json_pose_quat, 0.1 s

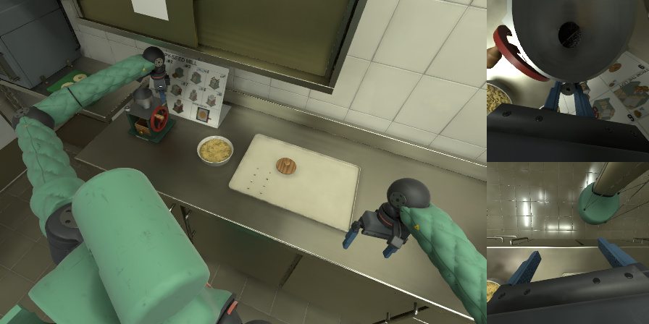R 469 -387 270, -29 0 -96, -36 92 11, 110. L 744 620 166, 0 0 -100, 69 72 1, 26. Base. Camera 35 -197 999, 55 28 -79, 51 -86 5
{"right": {"position": [0.469, -0.387, 0.270], "rotation": [0.146, 0.192, -0.970, -0.029], "gripper": 0.110}, "left": {"position": [0.744, 0.620, 0.166], "rotation": [0.001, 0.372, 0.928, 0.002], "gripper": 0.026}, "base": [0.000, 0.000, 0.000]}

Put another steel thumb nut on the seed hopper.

{"right": {"position": [0.469, -0.387, 0.269]}, "left": {"position": [0.745, 0.618, 0.164], "rotation": [0.001, 0.386, 0.922, 0.002], "gripper": 0.000}, "base": [0.000, 0.000, -0.001]}
